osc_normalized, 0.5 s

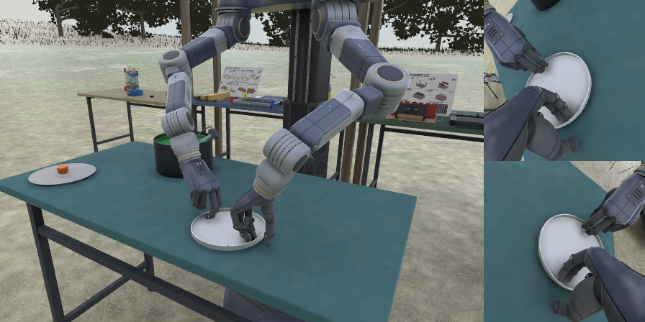R 487 116 22, 0 -17 -99, -2 99 -17, 35, tips 15 22 125, 23 71 125, 6 72 125, -10 40 66, -21 39 60. L 484 313 22, 0 17 -99, -3 99 17, 34, tips 15 -22 124, 24 -71 125, 6 -72 125, -10 -40 66, -21 -39 60. Base. Camera 961 758 426, -65 -68 -32, -72 69 0

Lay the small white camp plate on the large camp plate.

[0.004, -0.109, 0.071, 0.009, 0.004, -0.002, 0.46, 0.000, 0.000, 0.000, 0.006, 0.000, -0.002, 0.000, 0.000, 0.000, 0.000, 0.000, 0.000, 0.000, 0.000, 0.000, -0.006, 0.096, 0.072, -0.010, 0.001, -0.002, 0.47, 0.000, 0.000, 0.000, 0.000, 0.000, 0.000, 0.000, 0.000, 0.000, 0.000, 0.000, 0.000, 0.000, 0.000, 0.000, 0.000, 0.000, 0.000]
